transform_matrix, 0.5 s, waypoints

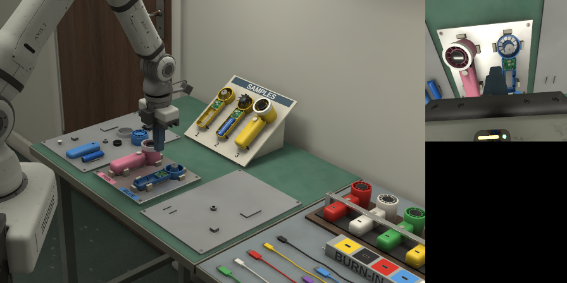R 412 -337 91, 0 0 -100, -75 -66 0, 0. Base. Camera -1230 -451 942, 89 -1 -45, 0 -100 2
matrix: 0.661 -0.750 0.003 0.412 -0.750 -0.661 -0.002 -0.337 0.003 -0.001 -1.000 0.091; gripper: 0.000
base: 0.000 0.000 0.000

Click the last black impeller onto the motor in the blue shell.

matrix: 0.660 -0.751 0.001 0.609 -0.751 -0.660 -0.003 -0.301 0.003 0.001 -1.000 0.072; gripper: 0.053
